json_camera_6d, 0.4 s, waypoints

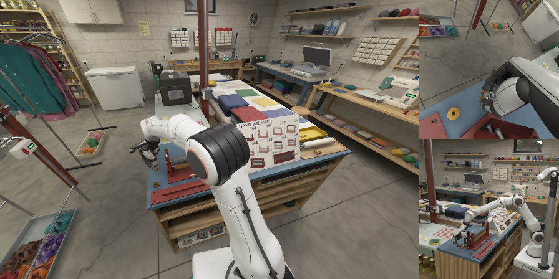R -317 144 791, 14 85 51, -75 -25 61, 22, tips 21 44 176, 34 86 178, 9 87 177, -14 61 79, -31 59 72. Base. Camera 676, 0 -78 -62
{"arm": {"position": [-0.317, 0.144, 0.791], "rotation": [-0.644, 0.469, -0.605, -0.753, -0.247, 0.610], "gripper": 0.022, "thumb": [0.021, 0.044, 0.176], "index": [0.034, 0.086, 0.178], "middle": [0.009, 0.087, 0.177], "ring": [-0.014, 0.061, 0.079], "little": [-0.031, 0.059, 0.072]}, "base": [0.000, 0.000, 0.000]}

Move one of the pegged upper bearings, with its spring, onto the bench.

{"arm": {"position": [-0.318, 0.151, 0.796], "rotation": [-0.669, 0.460, -0.584, -0.732, -0.272, 0.624], "gripper": 0.007, "thumb": [0.022, 0.052, 0.174], "index": [0.033, 0.081, 0.176], "middle": [0.009, 0.083, 0.176], "ring": [-0.014, 0.061, 0.079], "little": [-0.030, 0.059, 0.072]}, "base": [0.000, 0.000, 0.000]}
